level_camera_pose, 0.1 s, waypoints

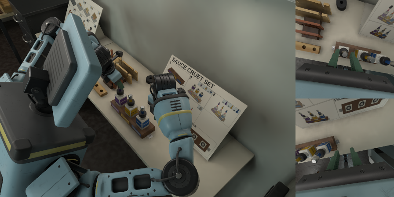R 58 725 549, -1 100 0, 63 1 -78, 34. L -129 728 764, 27 94 22, 63 0 -77, 33. Base. Camera 897, 1 73 68, 100 -1 0
R515681387499600500563501422034 L468682441527594522563500423033 B500500500

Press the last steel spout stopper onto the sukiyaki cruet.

R515681387499600500564501423034 L467676441527594523563501423073
